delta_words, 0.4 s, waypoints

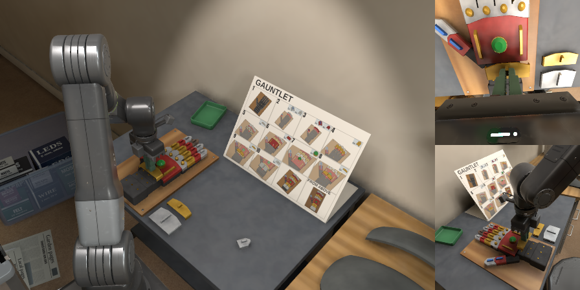R -214 976 937, 0 100 1, 72 1 -69, 5. Base. Camera 1057, 0 69 73, 100 0 0

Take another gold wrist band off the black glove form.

R right 74 up 4 near 40 tipaway 0 close 5 B500500500
